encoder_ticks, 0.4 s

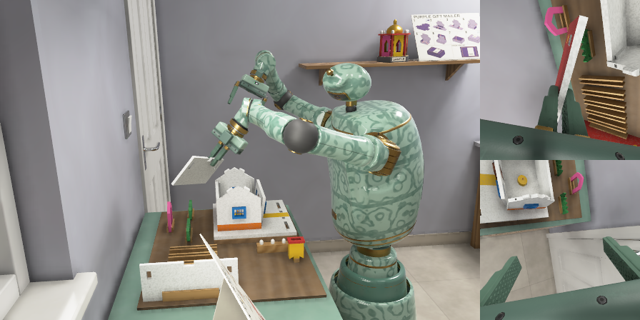R joints 121 59 -59 113 -118 122 99, 467 -242 1201, 47 29 -83, 86 8 51, 110. L joints 124 30 -93 104 102 -99 -12, 600 101 1086, 64 -1 -77, -68 47 -57, 7. Torso joints 239. Base. Camera 592 1470 1479, -6 -96 -28, -100 7 -3
3427,2723,1374,3333,707,3432,3176,110,3457,2384,993,3227,3212,921,1914,7,239,0,0,2048

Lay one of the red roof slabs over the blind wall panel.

3426,2724,1374,3333,708,3432,3176,110,3458,2219,922,3284,3046,898,2396,7,239,0,0,2048
